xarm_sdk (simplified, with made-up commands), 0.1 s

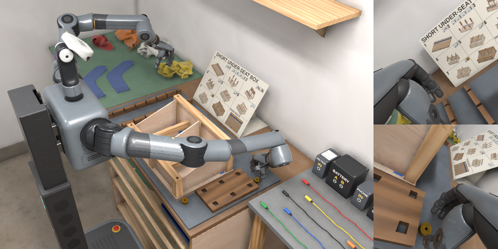R 640 -416 65, 0 0 -100, 27 96 0, 42, tips 17 18 124, 26 76 125, 6 76 125, -13 40 67. L 600 277 275, 0 0 -100, -100 -2 0, 54, tips 17 13 122, 24 -58 126, 6 -57 124, -12 -33 68. Base. Camera -204 -1165 1196, 42 66 -62, 84 -54 1
right.set_servo_cartesian([640.0, -416.3, 64.9, 179.9, 0.0, 164.1])
right.set_gripper_position(369)
right.move_thumb(16.9, 17.8, 123.5)
right.move_index(26.2, 76.1, 125.0)
right.move_middle(5.6, 75.8, 124.7)
right.move_ring(-13.1, 40.1, 66.8)
left.set_servo_cartesian([600.1, 276.8, 274.5, -179.8, -0.3, -88.8])
left.set_gripper_position(479)
left.move_thumb(17.0, 13.0, 121.8)
left.move_index(24.4, -57.6, 125.6)
left.move_middle(5.6, -57.4, 124.5)
left.move_ring(-12.4, -33.0, 67.7)
base.move(0.0, 0.0, 0.0)

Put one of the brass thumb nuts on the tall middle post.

right.set_servo_cartesian([641.5, -416.0, 49.7, 179.9, 0.0, 164.1])
right.set_gripper_position(368)
right.move_thumb(16.6, 18.4, 123.5)
right.move_index(26.5, 75.7, 124.6)
right.move_middle(5.6, 76.0, 124.4)
right.move_ring(-13.0, 40.5, 67.3)
left.set_servo_cartesian([600.3, 276.6, 274.5, -179.8, -0.3, -88.8])
left.move_thumb(16.9, 12.8, 121.8)
left.move_index(24.4, -57.4, 125.6)
left.move_middle(5.6, -57.6, 124.4)
left.move_ring(-12.6, -33.6, 68.1)
